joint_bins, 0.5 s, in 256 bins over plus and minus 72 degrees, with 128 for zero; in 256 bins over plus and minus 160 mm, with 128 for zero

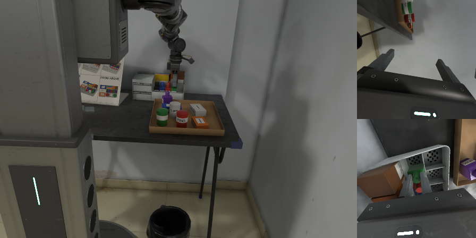R joints 81 10 -136 24 -56 37 33, 683 -338 798, 1 0 -100, -100 6 -1, 20. L joints 9 28 -122 118 46 0 -114, 81 -57 826, 30 -95 -9, -30 -18 94, 110. Torso joints 745. Base. Camera -674 -302 1193, 91 -5 -41, -2 -100 6

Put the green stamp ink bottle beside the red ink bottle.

128 128 127 127 128 129 129 82 128 128 128 128 128 128 128 255 128 128 128 128
